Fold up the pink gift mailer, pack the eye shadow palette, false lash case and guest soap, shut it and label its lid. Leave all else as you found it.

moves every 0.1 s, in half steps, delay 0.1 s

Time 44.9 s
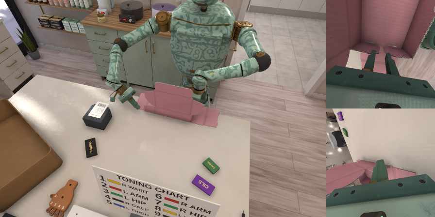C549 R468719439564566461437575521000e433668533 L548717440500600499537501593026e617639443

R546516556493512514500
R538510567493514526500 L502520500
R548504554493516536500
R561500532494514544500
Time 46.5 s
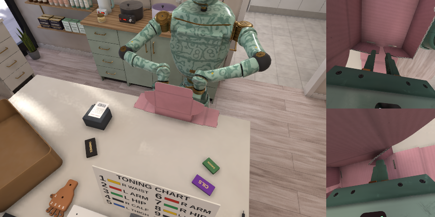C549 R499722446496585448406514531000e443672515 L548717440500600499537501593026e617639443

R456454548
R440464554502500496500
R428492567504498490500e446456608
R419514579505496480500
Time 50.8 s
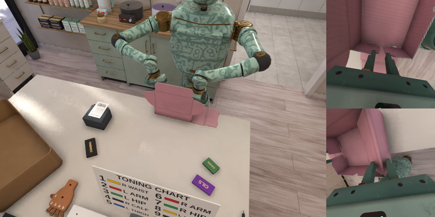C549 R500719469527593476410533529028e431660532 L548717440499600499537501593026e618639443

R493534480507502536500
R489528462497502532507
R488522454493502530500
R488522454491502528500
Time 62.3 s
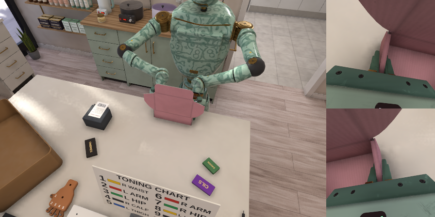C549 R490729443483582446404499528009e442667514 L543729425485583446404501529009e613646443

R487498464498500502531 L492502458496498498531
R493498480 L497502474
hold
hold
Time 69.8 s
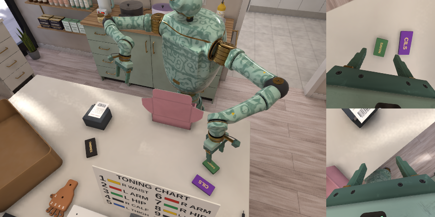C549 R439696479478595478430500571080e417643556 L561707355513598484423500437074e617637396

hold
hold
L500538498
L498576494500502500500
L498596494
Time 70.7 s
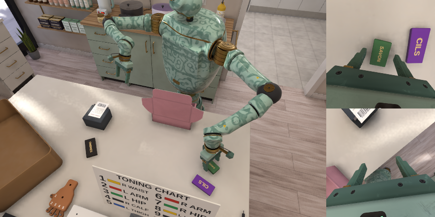C549 R438696479478595478430500571080e417643556 L560729354514598484422501438074e610642392

L502510500500500500460
L500504500500500500490
L500498500500500502490
L500470498500496502490
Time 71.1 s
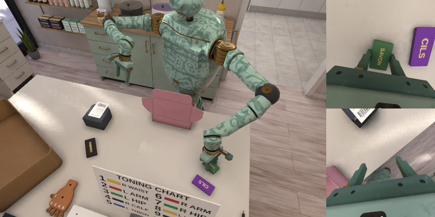C549 R439696480478595478430500571080e417643556 L560732354513598484421501439047e609643392

L496434494500490500500
L487406482500486500500
L473398463500482500500
L456414438500482498500
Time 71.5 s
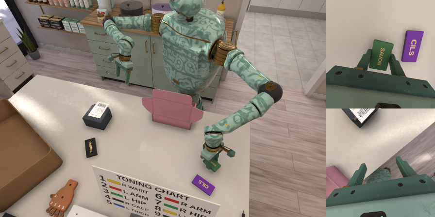C549 R439696480478595478430500571080e417643556 L559720352513598484425499434047e611640393

L445434422500482498500
L445456424500484500500
L454472434498488500500
L473484463498494500500
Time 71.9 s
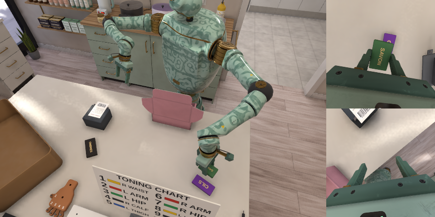C549 R438696479478595478430500571080e417643556 L549706337516598487435501424047e596635388

L492494488
hold
hold
L506538496e492510498
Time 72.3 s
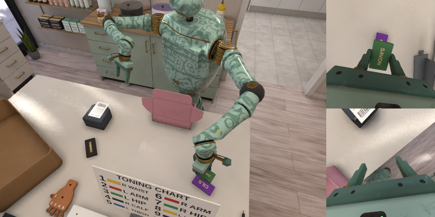C549 R439696479478595478430500571080e417643556 L546704332516598487437500423047e589635387

L510578490
L510594490
L508594492
L504574496
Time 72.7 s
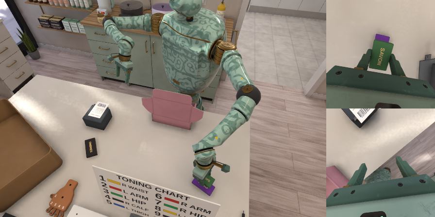C549 R438696479478595478430500571080e417643556 L547717330517598487437501423047e586641387

L500550500498500502525
L500524502
hold
hold
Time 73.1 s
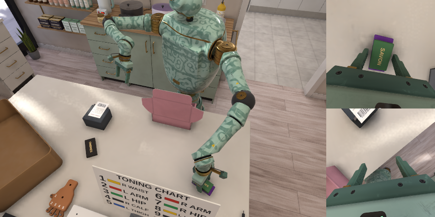C549 R438696479478595478430500571080e417643556 L547729330516598487437500423072e584647387

L500502500
L500514500
L500522500500500500460
L500516500500500500460
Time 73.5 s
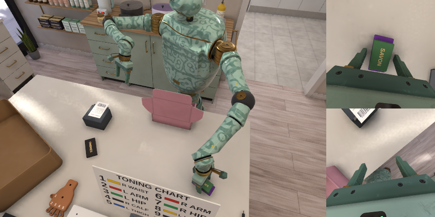C549 R438696479478595478430500571080e417643556 L547731330516598487437500423072e583648387

L502504500500500500460
L502506500500500500490
L502498500500500500490
L502468500500500500490
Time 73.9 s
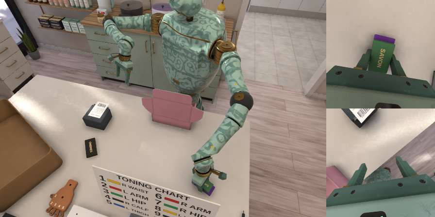C549 R438696480478595478430500571080e417643556 L547732330516598487437500423049e582649387

L500430500498504500500
L500410502500520500500e530454499
L500410504500540500500e536454501
L498420510500556498500
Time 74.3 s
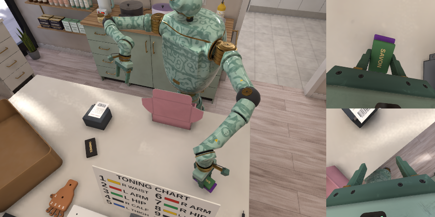C549 R439696480478595478430500571080e417643556 L547718330514598485429499430049e587642387

L493430520500564498500
L491440532500566500500
L488450542500566500500
L486458552500568500500
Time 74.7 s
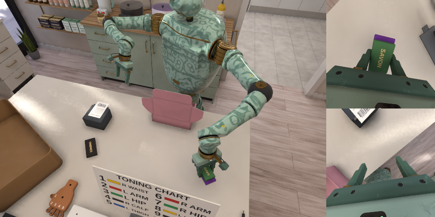C549 R438696479478595478430500571080e417643556 L546704335506598479405500469049e598636389

L484468559502568500500
L484476563502568498500
L484480565500568500500
L484482567500568500500
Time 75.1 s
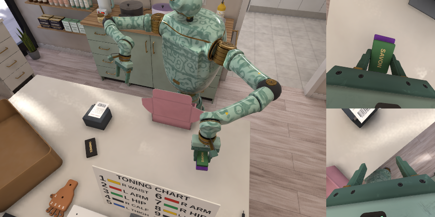C549 R439696479478595478430500571080e417643556 L542698347496598479402500520049e607636391

L484482561500562500500
L491488540502540500500
L495496516502516500500
hold
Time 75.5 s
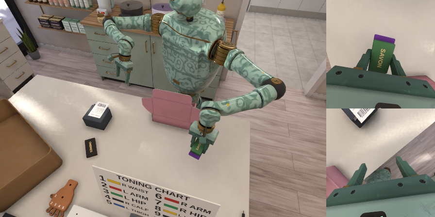C549 R439696480478595478430500571080e417643556 L539695358489598482415500553049e613637394

hold
R469498517500504500500
R437498534500508500500
R410500549500510500500
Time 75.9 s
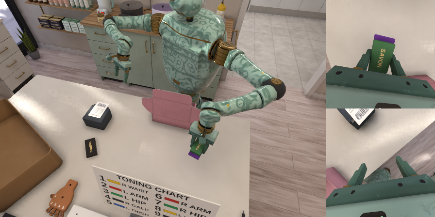C549 R434696481478595479431500572080e417643558 L539695357489598483416500554049e613637394

R394500556500512500500
R388500560500512500500
R388498560500512500500
R390498560500514500500
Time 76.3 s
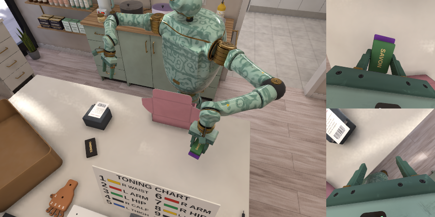C549 R411696493476595480437501578080e420644575 L539695358489598483416500554049e613637394

R390498558500514502500
R400498552500512502500
R416498545500510502500
R451498526
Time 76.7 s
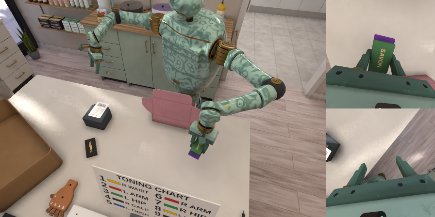C549 R388696504475595482445501583080e424644583 L539695358489598482416500554049e613637394

R484498509
hold
hold
hold
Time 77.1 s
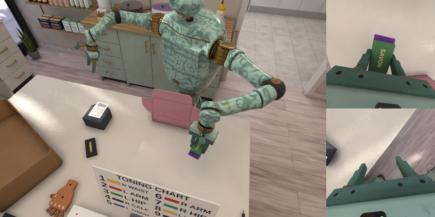C549 R384696507474595483446500584080e424644584 L539695358489598482416500554049e613637394

B500497508
B501493521
R500500500 B502489536
B503485548
